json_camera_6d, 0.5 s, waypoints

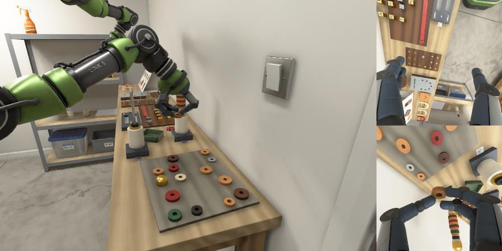R -31 -35 670, 9 73 68, -98 -7 20, 11, tips 0 -15 128, 12 18 131, -12 8 128. L -387 -375 1205, 0 93 36, -92 15 -37, 126, tips 0 75 145, 12 -74 147, -12 -74 147. Base. Camera 383, 0 -93 -36
{"right": {"position": [-0.031, -0.035, 0.670], "rotation": [-0.195, 0.682, -0.705, -0.977, -0.069, 0.204], "gripper": 0.011, "thumb": [0.000, -0.015, 0.128], "index": [0.012, 0.018, 0.131], "middle": [-0.012, 0.008, 0.128]}, "left": {"position": [-0.387, -0.375, 1.205], "rotation": [0.400, 0.328, -0.856, -0.917, 0.145, -0.372], "gripper": 0.126, "thumb": [0.000, 0.075, 0.145], "index": [0.012, -0.074, 0.147], "middle": [-0.012, -0.074, 0.147]}, "base": [0.000, 0.000, 0.000]}

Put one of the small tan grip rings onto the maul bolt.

{"right": {"position": [-0.108, -0.111, 0.679], "rotation": [0.154, 0.682, -0.715, -0.986, 0.063, -0.151], "gripper": 0.000, "thumb": [0.000, -0.010, 0.126], "index": [0.012, 0.010, 0.128], "middle": [-0.012, 0.008, 0.128]}, "left": {"position": [-0.386, -0.375, 1.205], "rotation": [0.400, 0.328, -0.856, -0.917, 0.147, -0.372], "gripper": 0.126, "thumb": [0.000, 0.075, 0.145], "index": [0.012, -0.074, 0.147], "middle": [-0.012, -0.074, 0.147]}, "base": [0.000, 0.000, 0.000]}
